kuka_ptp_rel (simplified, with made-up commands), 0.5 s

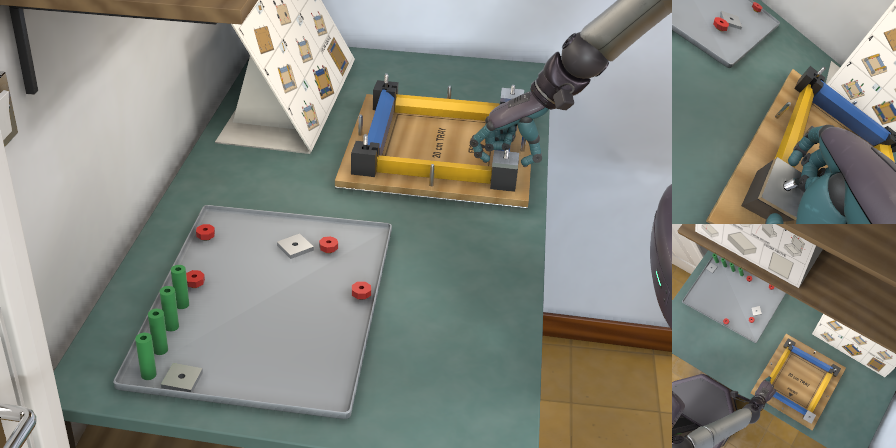R joints 88 49 32 105 29 19 -92, 361 -356 861, -2 5 -100, 100 -4 -3, 35, tips 15 13 111, 15 81 111, 6 44 70, -10 40 61, -22 39 56. Torso joints 703. Base. Camera 391 1155 1755, 15 -81 -57, -98 -18 0

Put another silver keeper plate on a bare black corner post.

PTP_REL {A1 -1.83, A2 -6.68, A3 0.38, A4 2.34, A5 1.02, A6 2.12, A7 4.23}
GRIP(34.1)
SET_middle({middle_x 0.0, middle_y -0.6, middle_z 1.2})
SET_ring({ring_x 0.1, ring_y 0.3, ring_z 4.3})
SET_little({little_x 0.4, little_y -0.3, little_z 2.9})
